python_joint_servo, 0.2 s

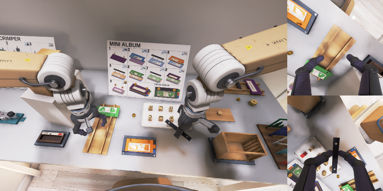R joints 102 19 -111 122 -69 0 57, 300 -160 130, 0 1 -100, -69 72 1, 12, tips 0 -13 146, 0 15 147. L joints 93 24 -110 106 -71 -3 111, 349 193 88, -1 1 -100, -49 87 1, 61, tips 0 39 146, 0 -39 147. Torso joints 605. Base. Camera 93 -4 609, 63 -3 -77, -5 -100 0
right.servo_j([1.778, 0.335, -1.938, 2.129, -1.208, -0.001, 0.994])
right.gripper.move(0.012)
right.move_thumb(0.000, -0.013, 0.146)
right.move_index(0.000, 0.015, 0.147)
left.servo_j([1.621, 0.413, -1.924, 1.852, -1.244, -0.047, 1.935])
left.gripper.move(0.061)
left.move_thumb(0.000, 0.039, 0.146)
left.move_index(0.000, -0.039, 0.147)
torso.move(0.605)
base.move(0.000, 0.000, 0.000)

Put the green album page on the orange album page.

right.servo_j([1.707, 0.169, -1.948, 1.996, -1.179, -0.035, 0.808])
right.gripper.move(0.000)
right.move_thumb(0.000, -0.008, 0.144)
right.move_index(0.000, 0.006, 0.144)
left.servo_j([1.575, 0.318, -1.891, 1.531, -1.253, 0.008, 2.103])
left.gripper.move(0.062)
